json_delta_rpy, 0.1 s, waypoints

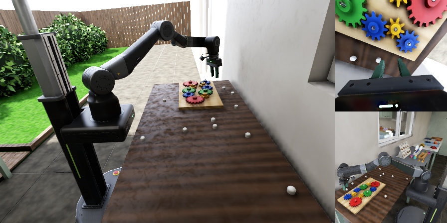R 683 461 92, 10 5 -99, -46 89 0, 38. Base. Camera 441 -816 490, -8 89 -46, 100 4 -8

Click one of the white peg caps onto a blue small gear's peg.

{"arm": {"position": {"x": 56.3, "y": -27.6, "z": -25.0}, "rotation": {"roll": 3.1, "pitch": -5.9, "yaw": -2.3}}, "base": {"forward": -0.1, "left": 0.1, "turn_left": 0.0}}
